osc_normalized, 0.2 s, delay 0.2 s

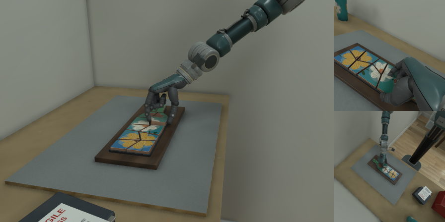R 491 -205 46, 5 35 -94, 97 20 12, 28, tips 15 16 125, 15 73 126, 6 45 62, -10 43 56, -22 41 51. Base. Camera 276 502 354, 24 -90 -36, -97 -26 0

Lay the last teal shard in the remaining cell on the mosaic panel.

[0.000, 0.000, 0.000, 0.000, 0.000, 0.000, 0.30, -0.001, -0.009, 0.000, 0.001, 0.023, 0.002, 0.000, 0.000, 0.000, 0.000, 0.000, 0.000, 0.000, 0.000, 0.000, 0.000, 0.000, 0.000]
